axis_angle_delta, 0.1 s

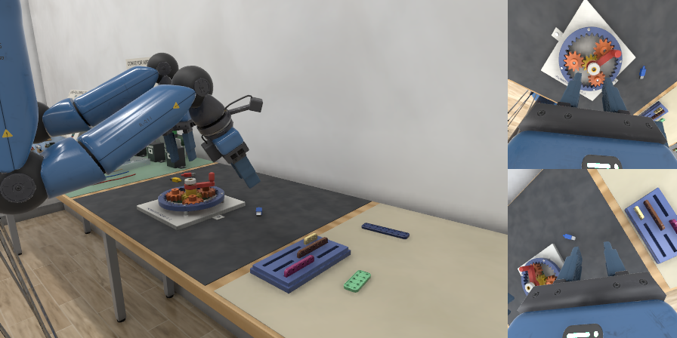R 464 -314 139, 50 -13 -86, -48 -87 -15, 42. L 499 -67 144, 11 -7 -99, 37 -92 11, 40. Base. Camera -119 -811 360, 75 61 -26, 63 -78 -4

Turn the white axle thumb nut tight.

right position: 0.0 0.0 0.0; rotation: -0.82 -0.55 -0.16 0.1
left position: -1.4 0.9 1.8; rotation: -0.54 -0.84 0.00 8.9
base: 0.0 0.0 0.0
